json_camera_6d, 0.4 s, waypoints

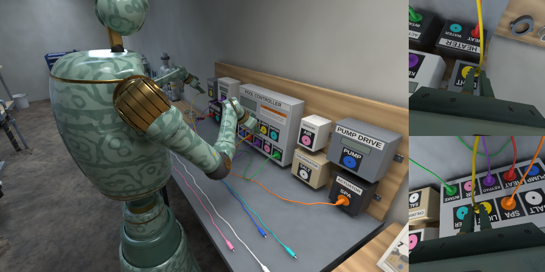R 248 -25 1005, 66 44 61, -46 -41 79, 12. L -15 -298 1420, 65 44 62, -47 -40 78, 12. Base. Camera 655, -6 -88 -48
{"right": {"position": [0.248, -0.025, 1.005], "rotation": [-0.594, 0.801, 0.071, -0.459, -0.411, 0.787], "gripper": 0.012}, "left": {"position": [-0.015, -0.298, 1.420], "rotation": [-0.592, 0.804, 0.057, -0.473, -0.405, 0.783], "gripper": 0.012}, "base": [0.000, 0.000, 0.000]}

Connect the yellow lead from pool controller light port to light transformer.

{"right": {"position": [0.257, -0.028, 1.032], "rotation": [-0.595, 0.800, 0.071, -0.463, -0.414, 0.784], "gripper": 0.000}, "left": {"position": [0.014, -0.287, 1.419], "rotation": [-0.594, 0.803, 0.056, -0.474, -0.404, 0.782], "gripper": 0.000}, "base": [0.000, 0.000, 0.000]}
